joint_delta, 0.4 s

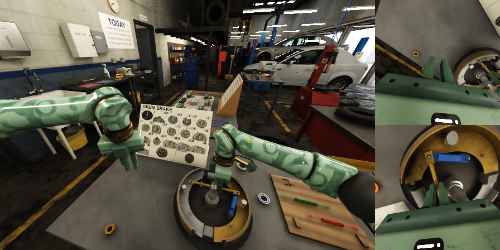R joints 87 13 -86 84 -131 115 124, 465 -22 952, -13 0 -99, -99 1 13, 9. L joints 119 64 -102 125 -114 110 -127, 387 273 1069, 1 0 -100, 47 -89 1, 16. Torso joints 333. Base. Head 14 31. Camera 155 22 1394, 83 21 -51, 25 -97 0

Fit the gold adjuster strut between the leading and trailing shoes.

R497501500501499497501491 B500500500
